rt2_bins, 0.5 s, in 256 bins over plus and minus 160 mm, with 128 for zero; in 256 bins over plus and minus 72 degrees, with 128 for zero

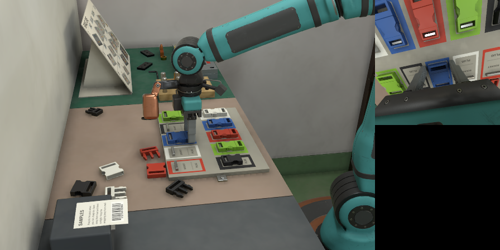R 515 -174 31, 0 0 -100, 7 100 0, 57. Camera 756 857 614, -20 -86 -47, -97 23 -1

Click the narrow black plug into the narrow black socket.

0 159 97 144 127 119 115 149
